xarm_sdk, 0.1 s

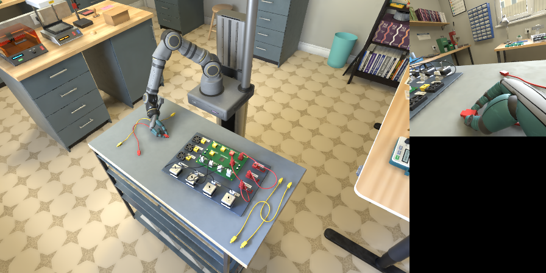R 494 36 870, -8 84 -53, 100 9 0, 2, tips 14 29 105, 13 51 105, 5 37 59. Base. Camera 1003 756 1758, -51 -45 -73, -62 78 -5
arm.set_servo_cartesian([494.0, 35.7, 869.8, 179.9, -57.9, 95.3])
arm.set_gripper_position(25)
arm.move_thumb(13.6, 28.8, 104.6)
arm.move_index(13.1, 50.5, 105.1)
arm.move_middle(5.3, 37.1, 59.1)
base.move(0.0, 0.0, 0.0)

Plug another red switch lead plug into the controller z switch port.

arm.set_servo_cartesian([495.9, 31.9, 887.3, 179.9, -58.0, 95.3])
arm.set_gripper_position(0)
arm.move_thumb(13.8, 34.7, 102.7)
arm.move_index(14.2, 44.5, 103.1)
arm.move_middle(5.3, 37.1, 56.4)
base.move(0.0, -0.1, 0.0)
